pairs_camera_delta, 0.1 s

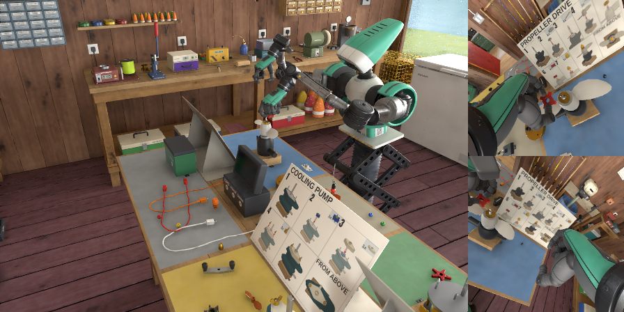R 148 -362 1805, 2 89 46, -91 20 -35, 25, tips 16 19 107, 17 75 108, 6 44 74, -10 40 66, -21 39 59. L 161 -175 1626, 4 86 51, 91 -24 33, 11, tips 18 -28 107, 18 -64 108, 6 -45 63, -10 -43 56, -22 -42 51. Base. Camera 1657, -1 -89 -46

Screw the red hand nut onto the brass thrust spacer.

R: position x=+0 y=+0 z=+0 thumb thumb_x=+0 thumb_y=+0 thumb_z=+0 index index_x=+0 index_y=+1 index_z=+0 middle middle_x=+0 middle_y=+0 middle_z=+0 ring ring_x=+0 ring_y=+0 ring_z=+0 little little_x=+0 little_y=+0 little_z=+0 | L: position x=-9 y=-7 z=+18 rotation rx=+5.9 ry=+0.9 rz=-1.8 grip=-11 thumb thumb_x=+0 thumb_y=-6 thumb_z=-3 index index_x=+1 index_y=+7 index_z=-3 middle middle_x=+0 middle_y=+1 middle_z=+0 ring ring_x=+0 ring_y=+0 ring_z=+0 little little_x=+1 little_y=+0 little_z=+0 | base forward=+0 left=+0 turn_left=+0.0
